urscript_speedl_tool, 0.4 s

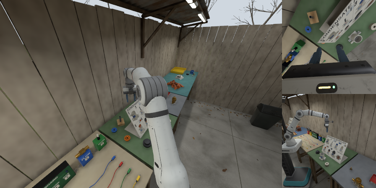R -80 441 657, 1 100 -1, 97 -1 23, 46. Base. Camera 795, 0 51 86, 100 0 0

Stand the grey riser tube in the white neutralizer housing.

speedl(in_tool([0.147, -0.145, 0.109, 0.00, 0.00, 0.00]), a=5)
rq_move(148)
set_base([0.000, 0.000, 0.000])
